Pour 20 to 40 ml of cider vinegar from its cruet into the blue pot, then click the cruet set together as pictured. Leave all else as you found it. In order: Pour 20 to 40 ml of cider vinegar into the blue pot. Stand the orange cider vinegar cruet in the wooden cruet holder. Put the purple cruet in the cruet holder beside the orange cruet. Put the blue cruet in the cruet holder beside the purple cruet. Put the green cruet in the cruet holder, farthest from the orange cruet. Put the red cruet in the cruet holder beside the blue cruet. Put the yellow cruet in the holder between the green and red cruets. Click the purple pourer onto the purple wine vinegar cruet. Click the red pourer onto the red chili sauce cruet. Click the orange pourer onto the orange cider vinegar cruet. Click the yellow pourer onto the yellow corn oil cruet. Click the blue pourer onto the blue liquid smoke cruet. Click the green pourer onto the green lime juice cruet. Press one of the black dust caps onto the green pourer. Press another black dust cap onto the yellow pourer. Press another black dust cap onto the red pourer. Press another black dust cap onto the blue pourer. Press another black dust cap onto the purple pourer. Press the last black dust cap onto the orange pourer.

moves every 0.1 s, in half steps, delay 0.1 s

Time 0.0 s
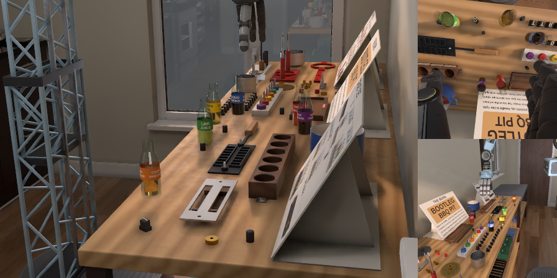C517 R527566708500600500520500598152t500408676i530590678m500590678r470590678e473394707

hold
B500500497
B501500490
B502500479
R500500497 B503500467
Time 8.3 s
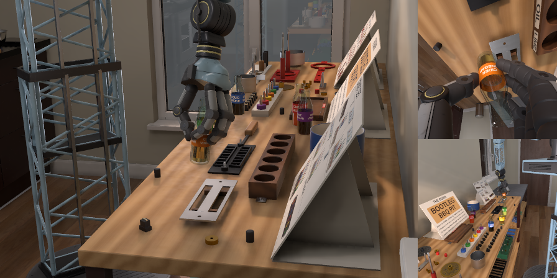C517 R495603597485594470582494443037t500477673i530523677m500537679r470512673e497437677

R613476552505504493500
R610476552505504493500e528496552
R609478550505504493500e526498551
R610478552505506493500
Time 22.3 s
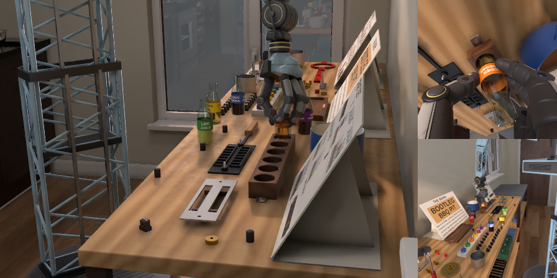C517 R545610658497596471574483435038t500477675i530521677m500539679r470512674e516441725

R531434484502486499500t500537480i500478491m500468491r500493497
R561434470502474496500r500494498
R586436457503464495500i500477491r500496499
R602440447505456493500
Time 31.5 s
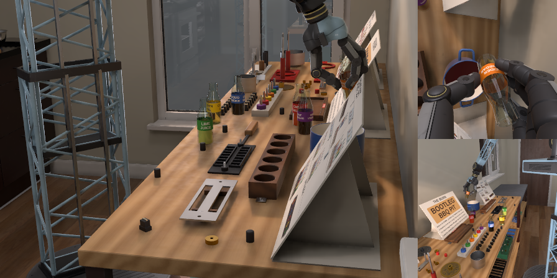C517 R585585644538593501590463476038t500478674i530521677m500539678r470510675e491431674

R491496492477500522500e562494607
R495496494483500517500e548500583
R496498495487500513500e534504557
R497500497
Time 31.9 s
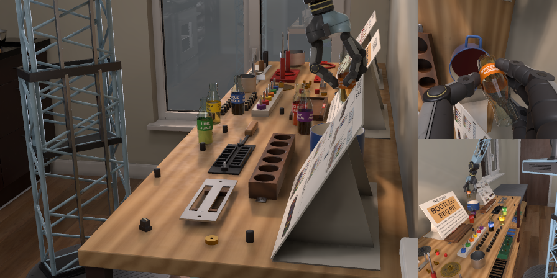C517 R583584642526596488594472481038t500478674i530521677m500539678r470510675e500430690

hold
hold
hold
hold
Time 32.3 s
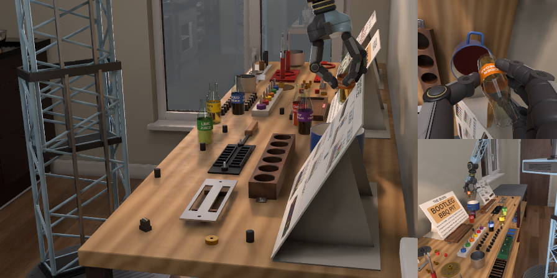C517 R583584641524596486595474481038t500478674i530521677m500539678r470510675e501430691

hold
R487498506500502500500
R473502512498504501500
R449514524497506503500
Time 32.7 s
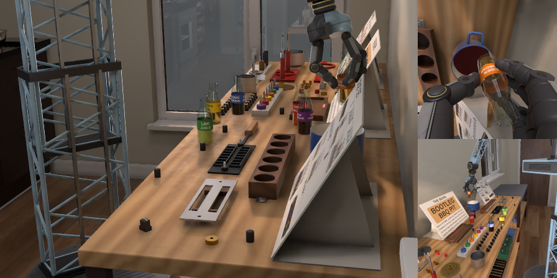C517 R581584642523596486595474480038t500478674i530521677m500539678r470510675e501429692

R429528533495508504500
R411538537495512507500m500464487r500501500
R404542541494516508500
R401546543494518508500
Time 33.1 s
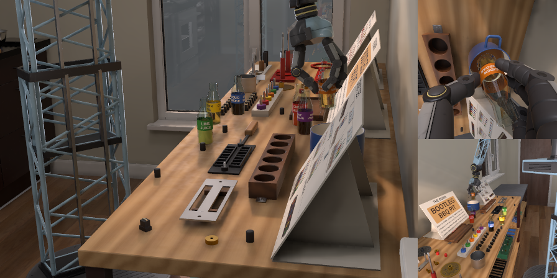C517 R566590648520596482594476475038t500478674i530521677m500539678r470510675e503426700

R402548545494518508500
R414544540496514508500
R430540532498510507500
R457538520
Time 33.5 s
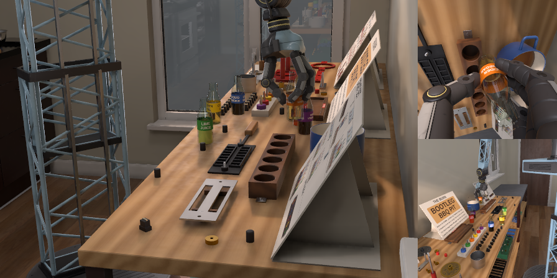C517 R546600657512596476591480465038t500478674i530521677m500539678r470510674e507428709

R478536508498502501500
R494522502
hold
hold
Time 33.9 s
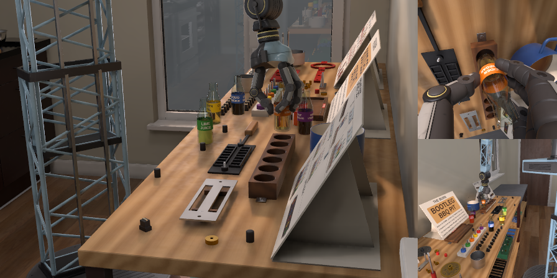C517 R544606658511596475591480464038t500478674i530521677m500539678r470510674e509431709

hold
hold
hold
hold
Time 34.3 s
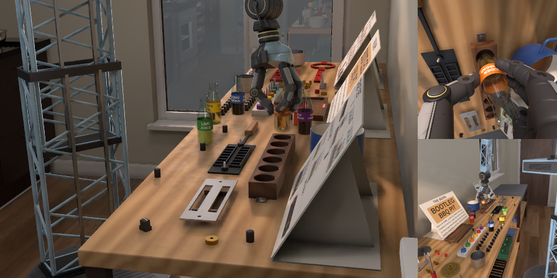C517 R544605658511596475591480464038t500478674i530521677m500539678r470510674e509431709

R499498498t500534483
hold
hold
R500498500
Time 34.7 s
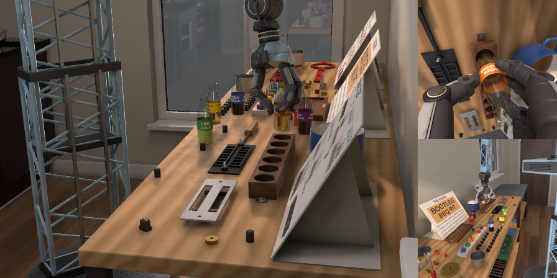C517 R544605658511596475591480464038t500478674i530521677m500539678r470510674e509431709

hold
R500504500
R501518502498500501500
R500530503
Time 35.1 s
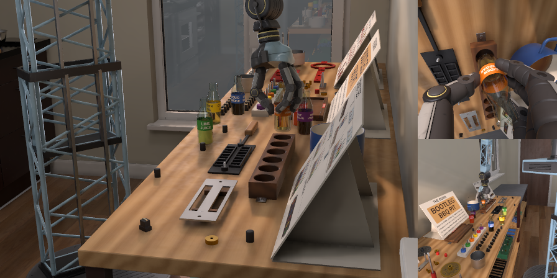C517 R544606658511596475591480464038t500478674i530521677m500539678r470510674e509433709

R500536503
R500534500
R499534498
R500534500t500518493i500489496m500481495
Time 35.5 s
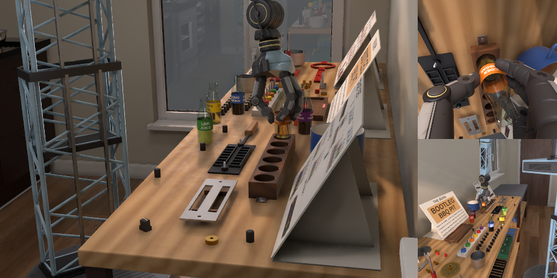C517 R544613658511596475591481464038t500478674i530521677m500539678r470510674e512439709

R498530501t500501500i500499500m500499500
R498520501t500499500i500501500m500501500
Rr500501500
Rt500499500i500500499r500502500
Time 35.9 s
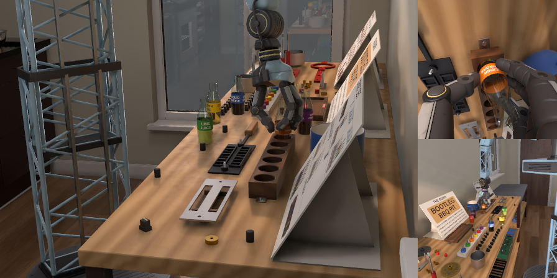C517 R544618658511596475591480464042t500476675i530523678m500542678r470510675e513443708

R499504498i500501500m500499500r500502500
Rm500499500r500503500
Rt500498499i500502500m500501500r500504500
R498500501t500491500i500508501m500505500r500512502
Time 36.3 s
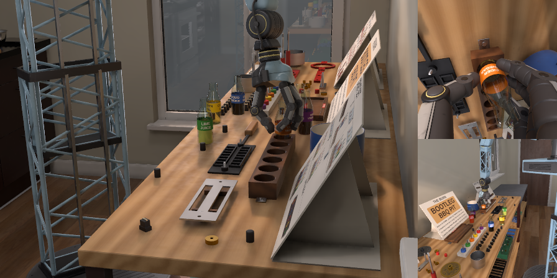C517 R544618658511596475591480464043t500476675i530524677m500542678r470512674e513443708

Rt500486500i500514500m500510499r500524503
Rt500485501i500519500m500513499r500533503
Rt500487501i500514500m500510500r500530502
R499498498i500506500m500504500r500512501
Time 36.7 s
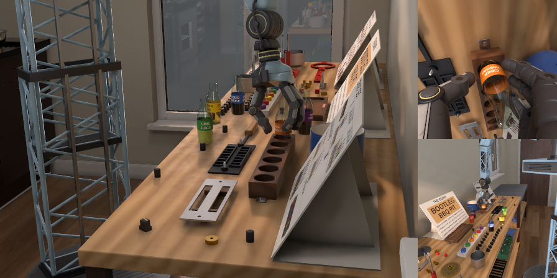C517 R544619658511596475591480464067t500463675i530539678m500553677r470538677e513443708

Rm500499500r500500501
Ri500499500r500495500
Rm500497500r500496500
R500488500m500497500
